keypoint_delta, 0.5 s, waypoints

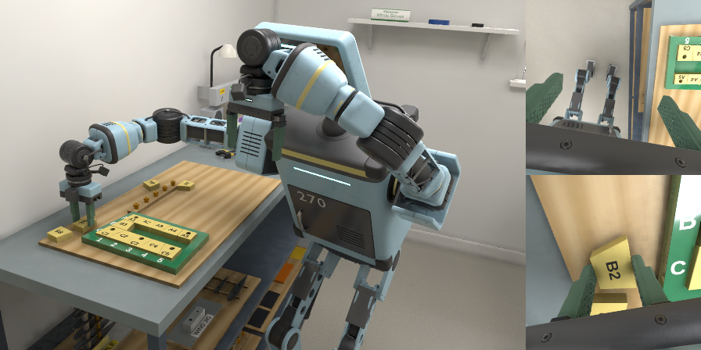R -499 631 1145, 0 100 0, 94 0 -33, 42. L -3 288 877, 0 100 -1, -80 0 60, 110. Base. Camera 1513, 2 37 93, 100 -6 0

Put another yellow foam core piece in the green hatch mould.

R520460500502500490498500510 L500500499500500502500500502 B500500500
